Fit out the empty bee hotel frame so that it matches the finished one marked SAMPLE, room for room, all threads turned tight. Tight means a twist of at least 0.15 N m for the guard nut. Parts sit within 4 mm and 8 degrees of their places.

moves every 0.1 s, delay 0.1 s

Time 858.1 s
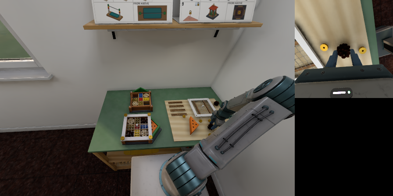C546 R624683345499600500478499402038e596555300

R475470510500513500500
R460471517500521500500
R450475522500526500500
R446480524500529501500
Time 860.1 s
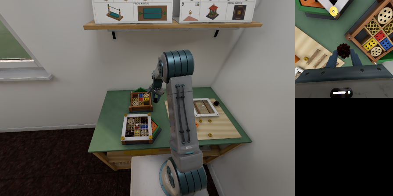C546 R512659396501600500431501572038e518546326

R460513517500516501500
R472515513500509501500
R484516508
R493512503
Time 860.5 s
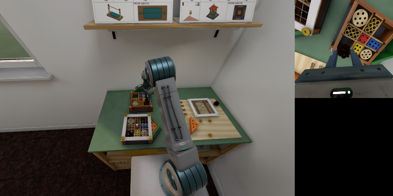C546 R499665402501600499443501582038e509554331

R498505501
hold
hold
R500505500500500499500
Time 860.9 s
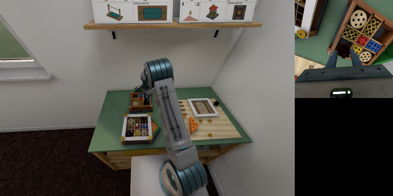C546 R498666402501600500443501582038e509555332

R500510500499501499500
R500512501
R501511501
R501511500
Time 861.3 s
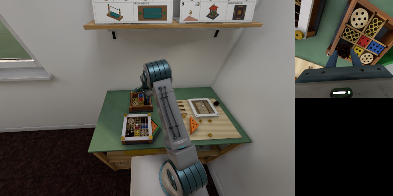C546 R498671402502600499444502583038e508558334

R500512499
R500514500
R500513500
R500508500
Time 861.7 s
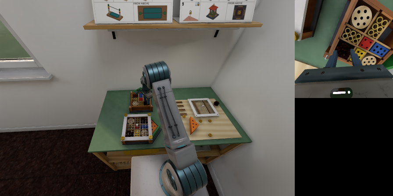C546 R498676402502600499444502583038e508560336

R500503499
hold
hold
R500500501500500500521
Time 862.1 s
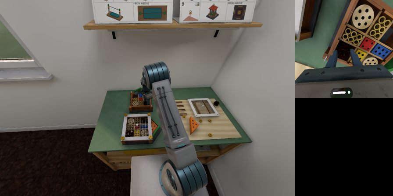C546 R498677402502600499444502583038e507561336

hold
hold
hold
R501498499
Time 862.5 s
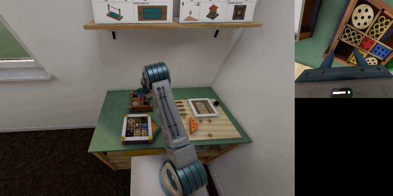C546 R498677402502600499444502583059e507561337

R504491500
R511484500
R527481501501500499500
R542482502502500498500
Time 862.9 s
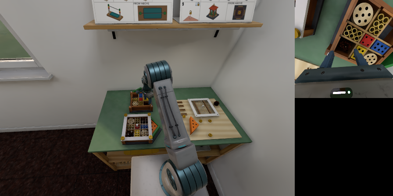C546 R504672402502600499444502583059e511557334

R554484502502499497500
R560487502
R562490502501500498500
R562492502502500497500
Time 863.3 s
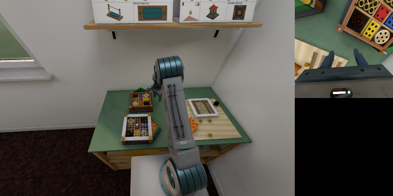C546 R528666403505600502443502582059e521552333

R562494502502499497500
R562495502502499497500
R563496503502500498500
R562496503502500498500
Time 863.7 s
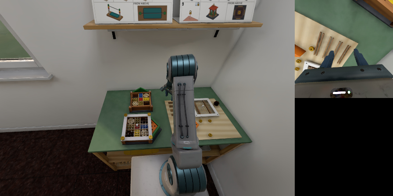C546 R555664404509599505443501582059e533551333

R562497502502499497500
R562498502502499497500
R563499502502500497500
R563499503503500497500
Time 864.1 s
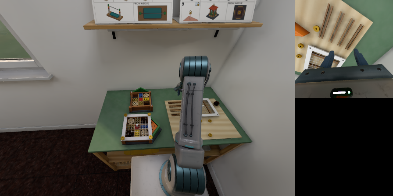C546 R582663404513599507442501581059e545554334

R563500502
R563500502502499498500
R563502502502499497500
R562503503503500497500
